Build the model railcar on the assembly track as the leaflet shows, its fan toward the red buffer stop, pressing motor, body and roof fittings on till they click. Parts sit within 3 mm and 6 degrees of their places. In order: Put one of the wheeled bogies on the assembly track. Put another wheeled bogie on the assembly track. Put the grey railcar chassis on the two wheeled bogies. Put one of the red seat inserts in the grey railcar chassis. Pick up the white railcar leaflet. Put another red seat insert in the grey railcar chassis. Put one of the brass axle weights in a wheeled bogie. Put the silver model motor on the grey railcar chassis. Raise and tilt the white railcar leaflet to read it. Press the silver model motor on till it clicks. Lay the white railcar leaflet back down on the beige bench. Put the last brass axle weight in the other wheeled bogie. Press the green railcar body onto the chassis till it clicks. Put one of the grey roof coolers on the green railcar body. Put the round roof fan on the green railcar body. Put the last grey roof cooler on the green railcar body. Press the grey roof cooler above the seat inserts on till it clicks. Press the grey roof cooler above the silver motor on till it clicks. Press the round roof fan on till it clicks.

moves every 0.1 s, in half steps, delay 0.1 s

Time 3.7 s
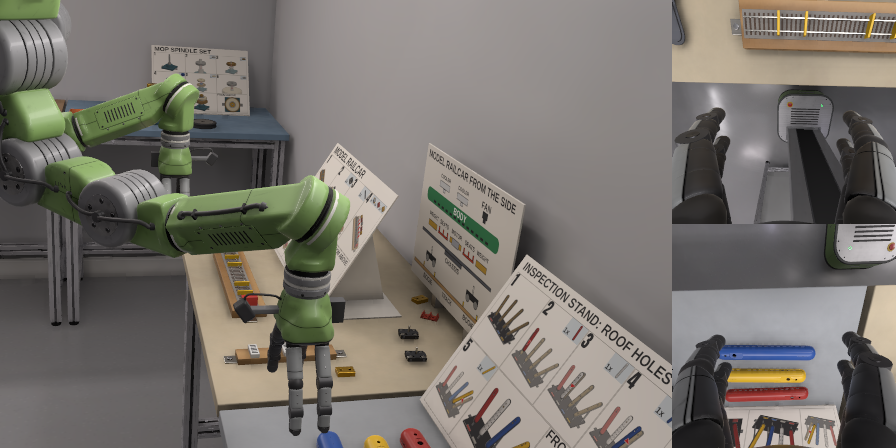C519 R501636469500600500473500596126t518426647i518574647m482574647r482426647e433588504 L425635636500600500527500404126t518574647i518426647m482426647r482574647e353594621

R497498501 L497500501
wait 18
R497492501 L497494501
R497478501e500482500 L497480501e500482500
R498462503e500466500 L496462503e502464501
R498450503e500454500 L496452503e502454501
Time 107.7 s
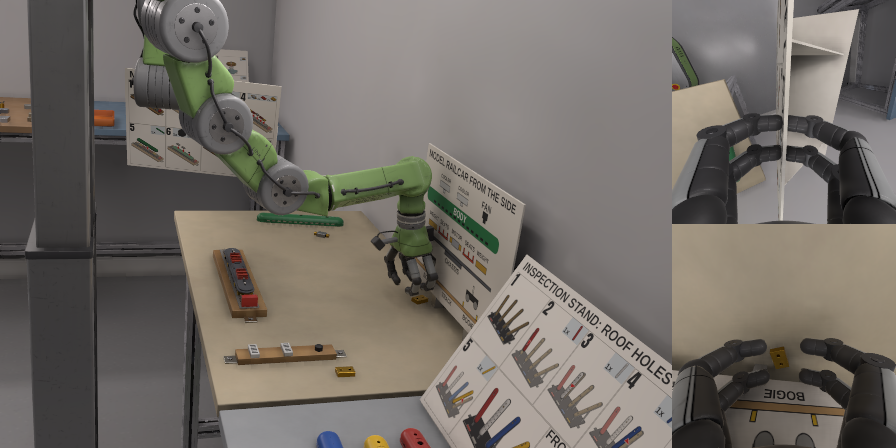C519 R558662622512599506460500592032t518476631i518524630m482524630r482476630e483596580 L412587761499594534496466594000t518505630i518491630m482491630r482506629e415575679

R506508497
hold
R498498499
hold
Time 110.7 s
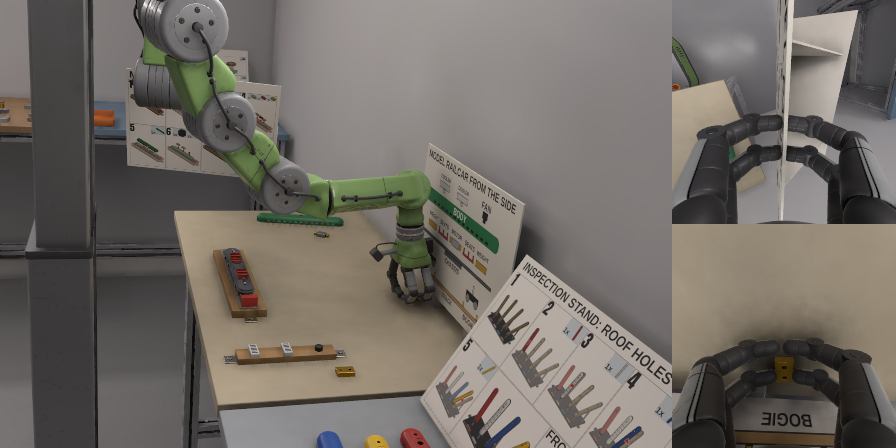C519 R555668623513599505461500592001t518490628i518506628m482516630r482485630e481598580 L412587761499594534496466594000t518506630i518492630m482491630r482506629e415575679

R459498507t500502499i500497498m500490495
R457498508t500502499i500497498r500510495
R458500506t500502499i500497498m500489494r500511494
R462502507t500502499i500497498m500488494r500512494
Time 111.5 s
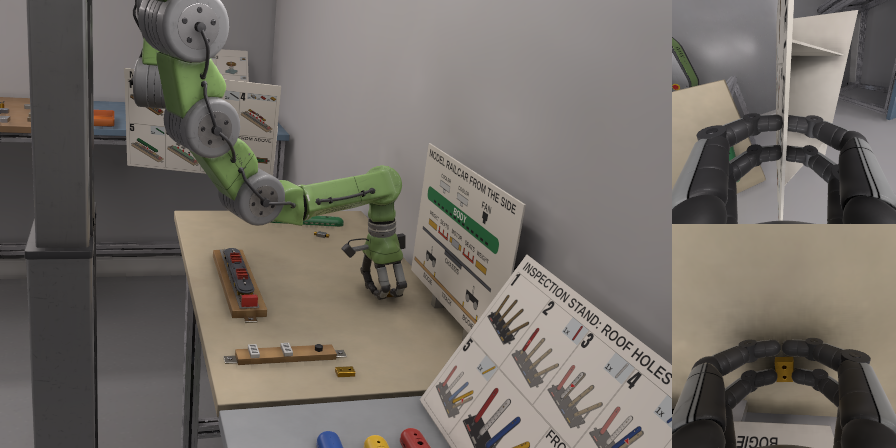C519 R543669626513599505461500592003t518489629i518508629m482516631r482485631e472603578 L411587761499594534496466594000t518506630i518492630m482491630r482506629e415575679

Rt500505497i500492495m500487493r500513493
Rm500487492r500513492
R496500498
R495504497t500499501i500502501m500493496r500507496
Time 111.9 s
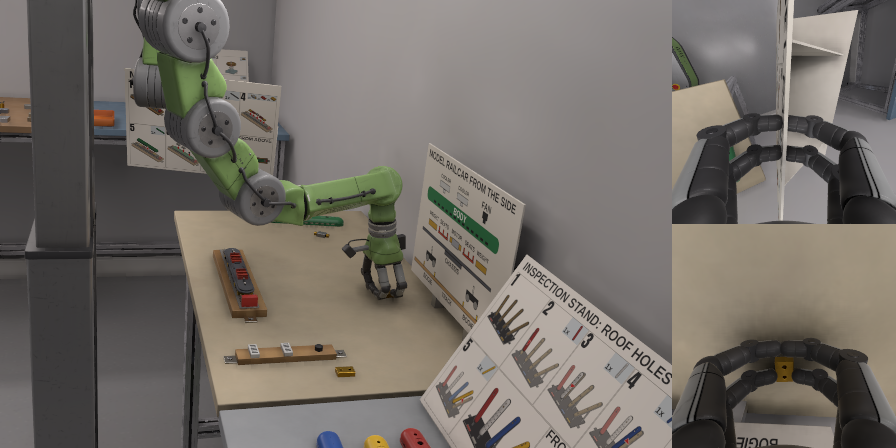C519 R543669626513599505461500592000t518491627i518504626m482516631r482485631e472603578 L412587761499594534496466594000t518506630i518492630m482491630r482506629e415575679

Rt500496502i500505503m500496498r500504498
hold
Rt500499500i500501500m500494497r500506497
R497504496t500504498i500495497m500489495r500511495
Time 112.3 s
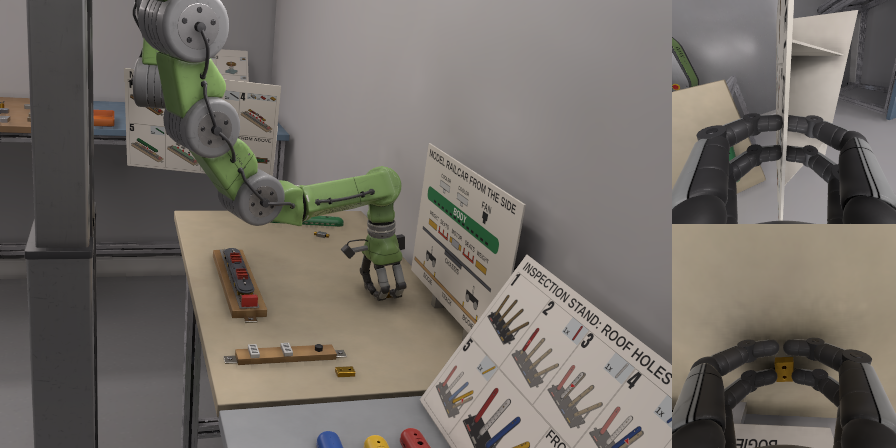C519 R543669626513599505461500592004t518488629i518508629m482516631r482484631e471603578 L411587761499594534496466594000t518506630i518492630m482491630r482506629e415575679

Rt500506497i500492495m500487493r500513493
hold
Ri500496498
Rt500498501i500502501m500493497r500507497
Rt500496502i500505503m500496499r500504499
Rt500495502i500506503m500498499r500502499
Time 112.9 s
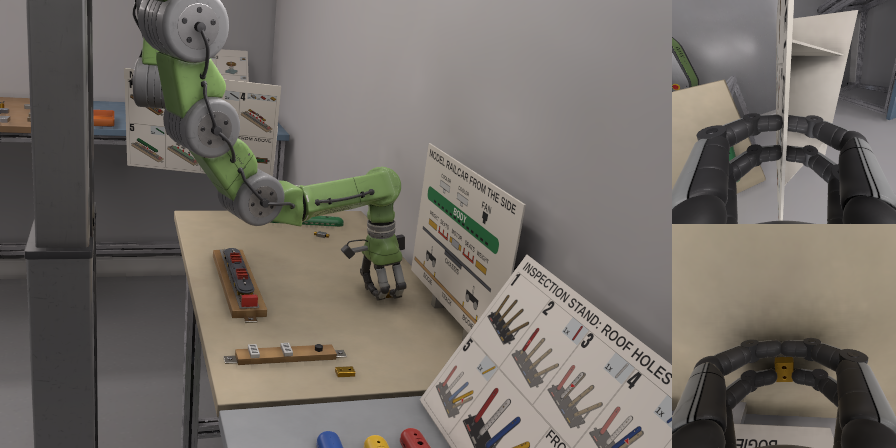C519 R543669626513599506461500592000t518490628i518505627m482516631r482484631e471603577 L411587761499594534496466594000t518506630i518492630m482491630r482506629e415575679

Rt500492502i500511503m500502500r500498500
Rt500489502i500515502m500507500r500493500
Rt500490501i500514501m500508500r500492500
Rt500493501m500507500r500493500
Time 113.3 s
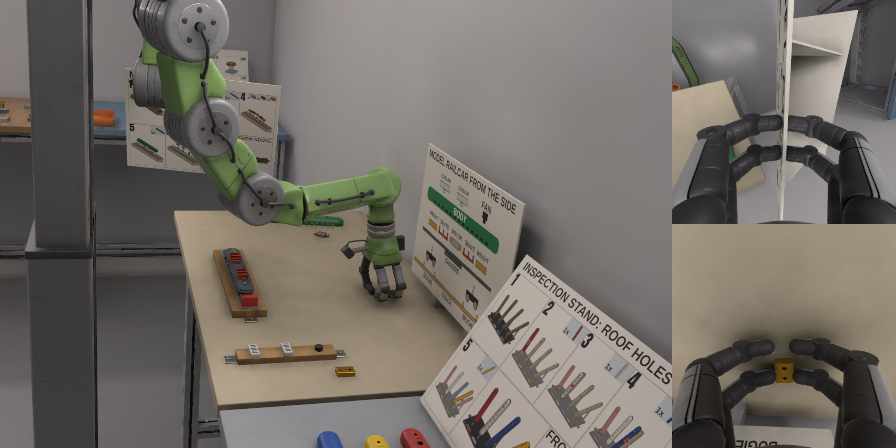C519 R542670626513599505461500592021t518481630i518518630m482520630r482481631e471603577 L412587761499594534496466594000t518506630i518492630m482491630r482506629e415575679

Rt500495501i500506501
Rm500501500r500499500
R499500497t500497501i500503501
R501490498501500498500i500503501
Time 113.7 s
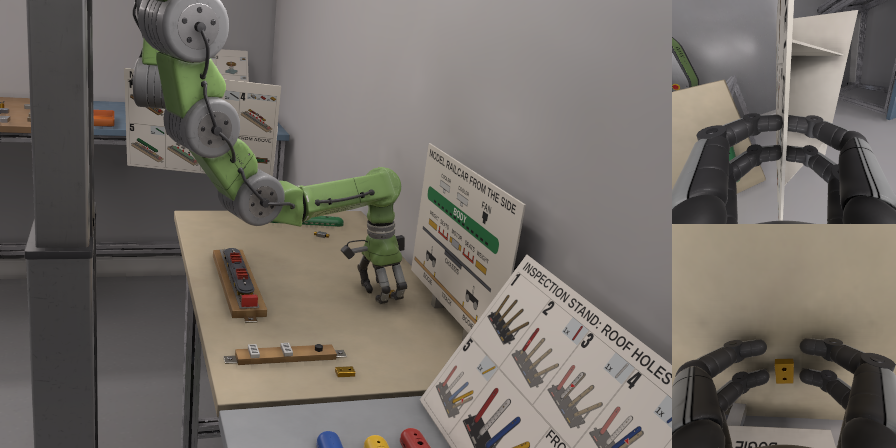C519 R542670626513599505461500592033t518475630i518524630m482524630r482476631e471603578 L411587761499594534496466594000t518506630i518492630m482491630r482506629e415575679

R503472499502500496500t500499501
R516460504505500491500t500501500i500500501
R534458512506500485500t500502500i500498500
R540470515506500485500
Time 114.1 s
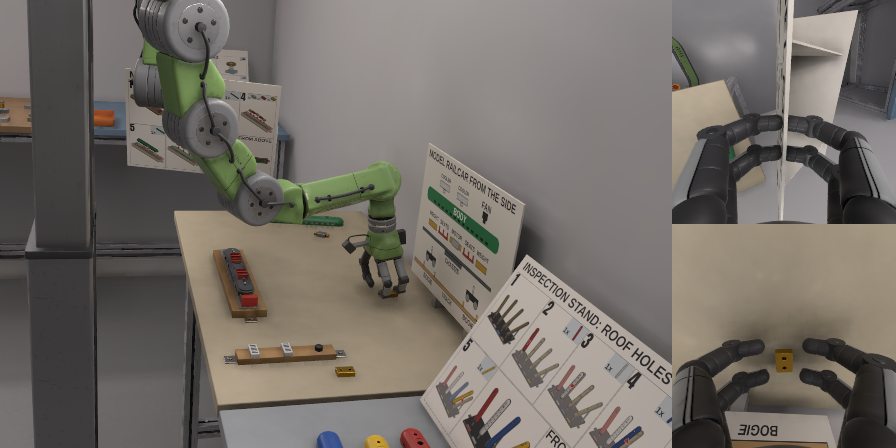C519 R545664626517598507461500592036t518474631i518526631m482524630r482476630e471603577 L412587761499594534496466594000t518506630i518492630m482491630r482506629e415575679

R530492512504500489500
R516508504
R506504501502500496500
hold
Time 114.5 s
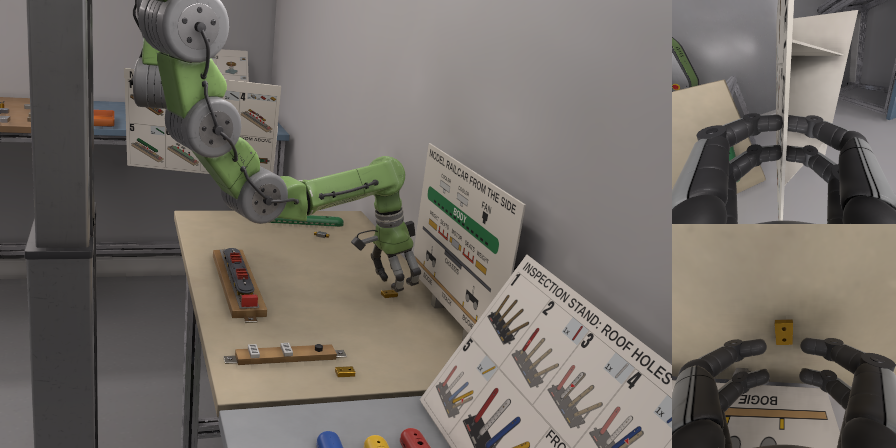C519 R551662629523597509461500592033t518476631i518524631m482524630r482476630e473602578 L412587761499594534496466594000t518506630i518492630m482491630r482506629e415575679

hold
hold
hold
hold
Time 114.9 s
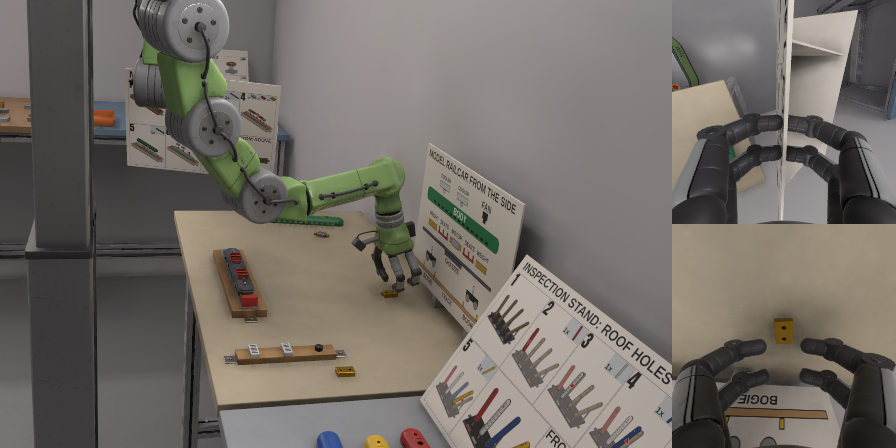C519 R551662629524597510461500592033t518476631i518524631m482524630r482476630e473602578 L411587761499594534496466594000t518506630i518492630m482491630r482506629e415575679

R499508497
R499516497 Lm499528470r499475481
R499522497
R498524499
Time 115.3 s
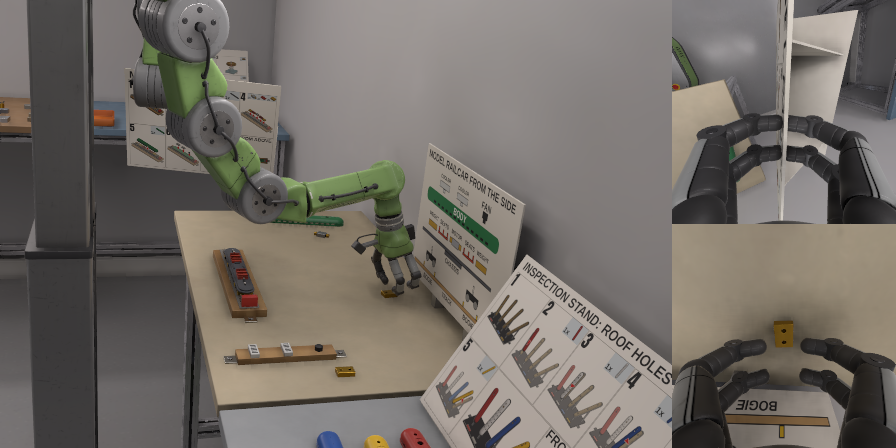C519 R551665629524597510461500592033t518476631i518524631m482524630r482476630e473602578 L412587761499594534496466594000t518506630i518492630m482491630r482506629e415575679

R498520499
R499514497
hold
hold
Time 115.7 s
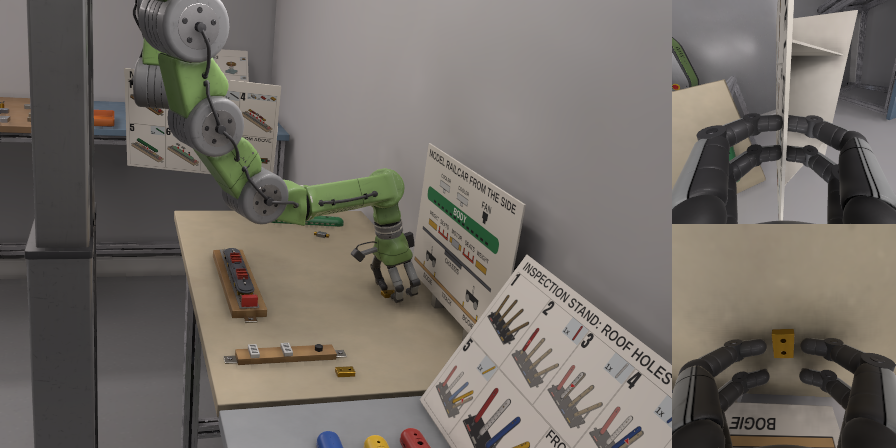C519 R551669629524597510461500592032t518476631i518524631m482524630r482476630e473602579 L411587761499594534496466594000t518506630i518492630m482491630r482506629e415575679

hold
Rt500505500i500494500m500495500r500505500
Rt500510500i500490500m500490500r500510500
Rt500502498i500496498m500496498r500504498
Rt500504497i500492496m500492496r500508496
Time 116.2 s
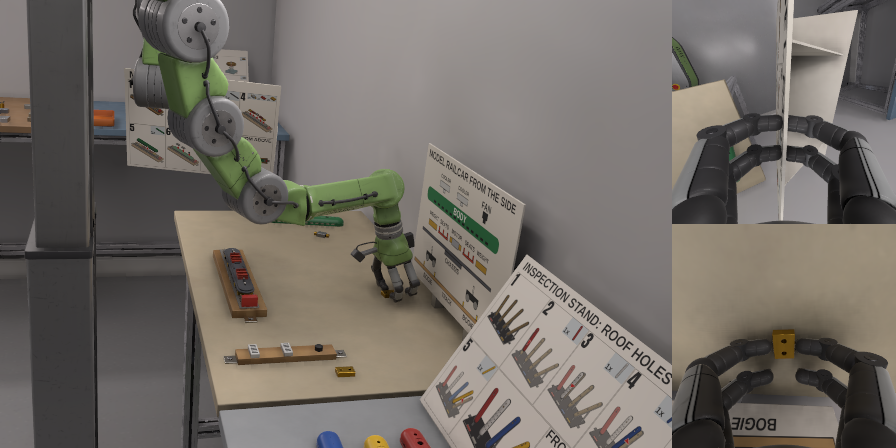C519 R551669629524597510461500592019t518482631i518518630m482517630r482483630e473602578 L412587761499594534496466594000t518506630i518492630m482491630r482506629e415575679

Rt500506496i500489494m500490494r500510494
R498498499t500504499i500494498m500494498r500506498
R496490498t500502500i500498500m500500501r500500501
R494476499502496501500m500503503r500497503
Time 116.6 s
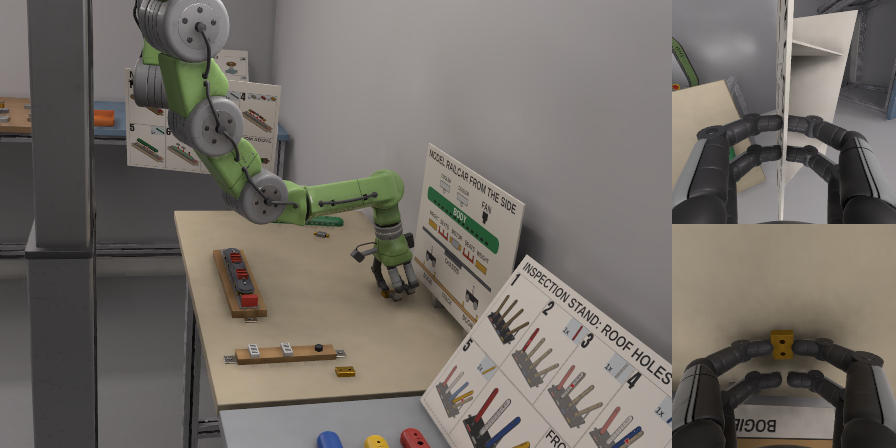C519 R551669629524597510461500592017t518482630i518516629m482511626r482489626e473602578 L412587761499594534496466594000t518506630i518492630m482491630r482506629e415575679

R478468502502488501500t500504499i500495499m500500502r500500502
R451470507500478500500t500505499i500494499
R425474512500468500500t500505498i500493498m500497499r500503499
R407478515500460500500t500506497i500491496m500497498r500503498
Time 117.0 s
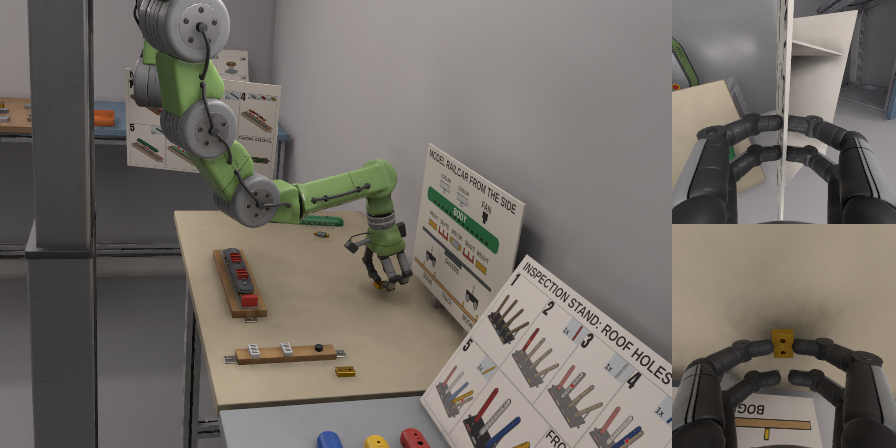C519 R542662631522597514448500586017t518483631i518516630m482511628r482489628e466605575 L412587761499594534496466594000t518506630i518492630m482491630r482506629e415575679

R396482519500456500500t500506497i500490495m500496498r500504498
R394484519500454500500t500507497
R394484519500452500500i500490495
R395486520501452503500
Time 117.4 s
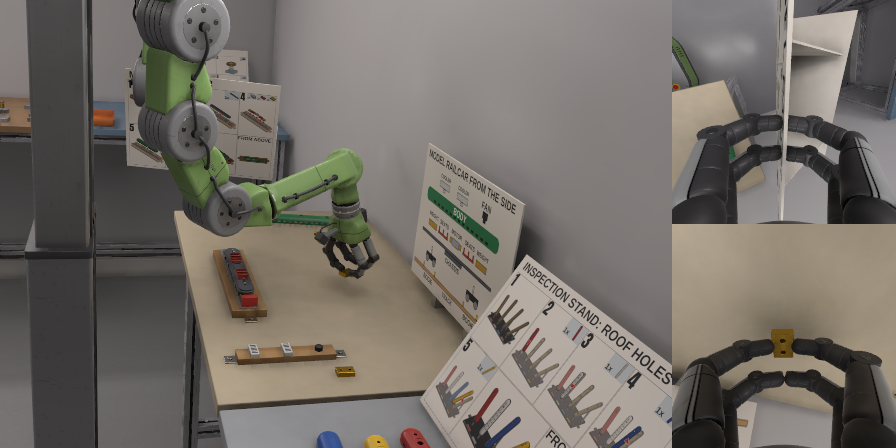C519 R520659636518596520424501564016t518484631i518515630m482507626r482493627e455608569 L411587761499594534496466594000t518506630i518492630m482491630r482506629e415575679

R394486519501454503500t500505497i500493496m500502501r500498501
R394484519502454501500t500504498i500494498m500503502r500497502
R394486519500454500500t500503498i500496498m500504502r500496502
R395486520499452502500t500502499i500496499m500504502r500496502
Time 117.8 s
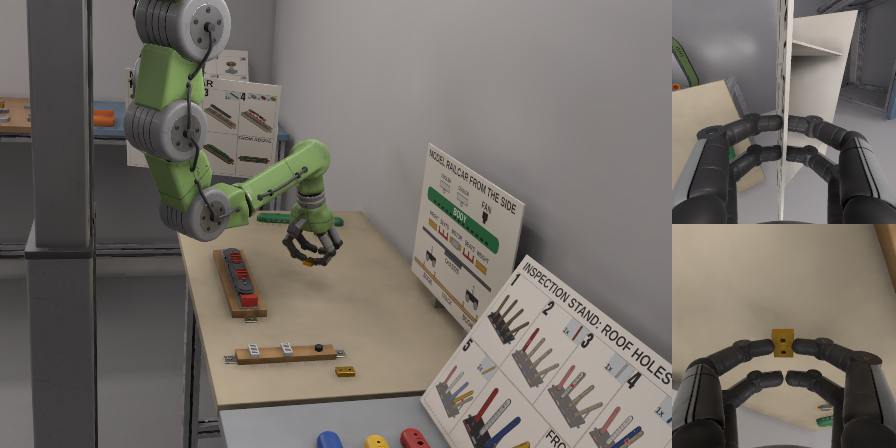C519 R498656640510596524407501536016t518483631i518516631m482510628r482490628e447608563 L412587761499594534496466594000t518506630i518492630m482491630r482506629e415575679

R394486519501452503500i500497499
R394484519501452503500
R394486519501454503500t500504498i500494497m500499500r500501500
R395486520499454502500t500505497i500493496m500497499r500503499
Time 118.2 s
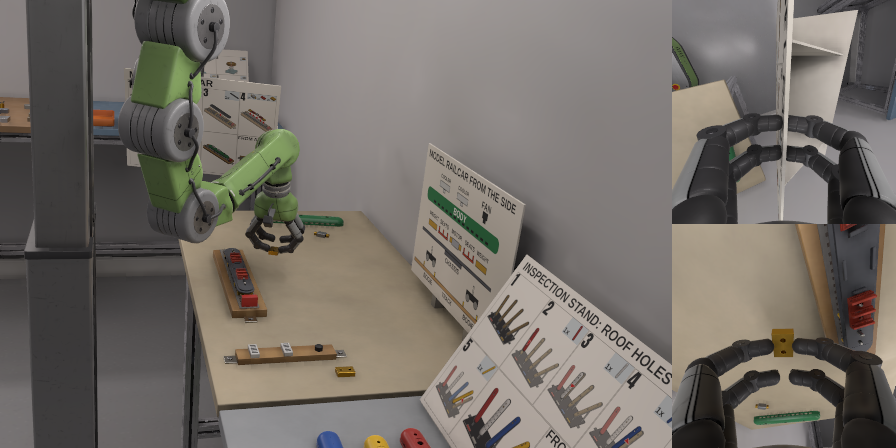C519 R476653645501597526400500503017t518483631i518516631m482512629r482488629e444608560 L411587761499594534496466594000t518506630i518492630m482491630r482506629e415575679

R403490520500458500500i500492496m500496498r500504498
R416496516502464501500t500505497i500491496
R437506511501472503500i500492496
R466514504501484503500
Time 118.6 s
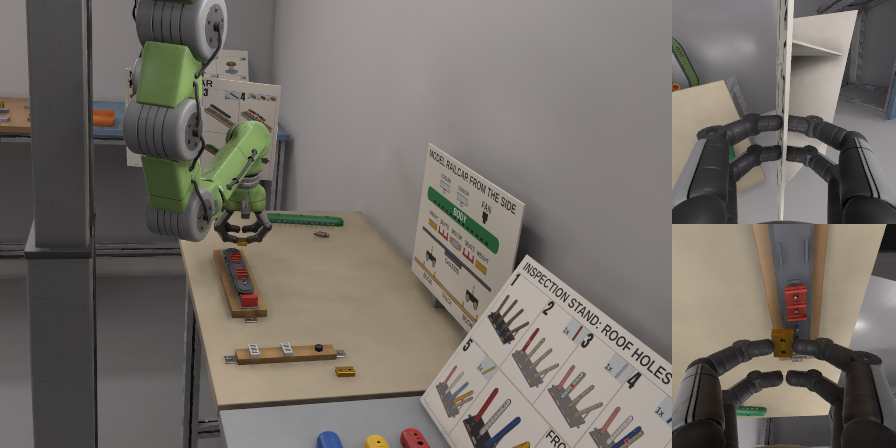C519 R459652649495597525403501477016t518483631i518515630m482509627r482491627e443608560 L411587761499594534496466594000t518506630i518492630m482491630r482506629e415575679

R486516501501494503500t500504498i500494497m500502501r500498501
Rt500502499i500496499m500504502r500496502
hold
Ri500496498
